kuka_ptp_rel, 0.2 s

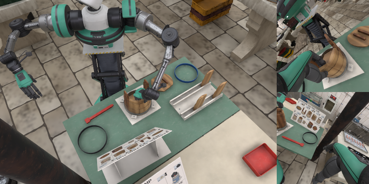R joints -47 73 56 119 99 -67 -9, 371 -369 300, -7 15 -99, 91 42 0, 96, tips 15 -12 123, 21 106 124, 4 106 125, -13 107 122, -28 104 102. L joints 94 48 -116 80 128 -85 -124, 420 251 163, 5 1 -100, 83 55 4, 9, tips 16 -31 124, 24 -55 125, 7 -56 125, -10 -43 56, -22 -42 51. Torso joints 405. Base. Camera 1087 218 1287, -54 0 -84, 6 100 -3

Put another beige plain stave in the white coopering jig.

R: PTP_REL {A1 0.00, A2 -0.17, A3 0.08, A4 0.09, A5 -0.02, A6 -0.09, A7 -0.04}
L: PTP_REL {A1 0.06, A2 0.11, A3 -0.01, A4 0.22, A5 -0.05, A6 0.06, A7 0.10}
L: GRIP(0.0)
